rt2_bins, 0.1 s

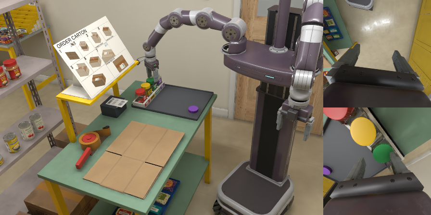R 196 -688 126, 0 0 -100, -23 -97 0, 71. L 399 303 304, 0 0 -100, 0 100 0, 94. Base. Camera 1380 639 1080, -57 -61 -56, -69 72 -8

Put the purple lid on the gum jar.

0 127 142 128 129 127 167 62 128 128 128 128 128 128 0 128 128 128
